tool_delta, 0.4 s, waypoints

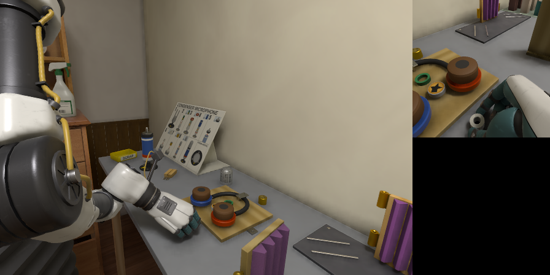R -35 387 536, 30 81 51, 86 0 -51, 9, tips 15 29 125, 15 63 126, 7 43 74, -10 40 66, -21 39 59. Base. Camera 402, 0 26 97, 100 -2 0

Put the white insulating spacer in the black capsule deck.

R504501495500500500491t500506498i500494497m500500497r500500497l500500497 B500500500
